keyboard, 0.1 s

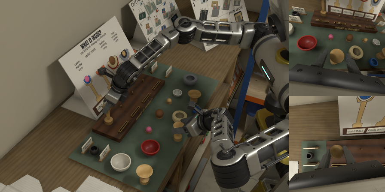R -144 872 953, -40 91 13, 30 0 95, 39. L 134 909 884, -61 64 46, 61 1 79, 56. Base. Camera 992, 0 65 76, 100 0 0

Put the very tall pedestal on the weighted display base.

R> z15 L> x19
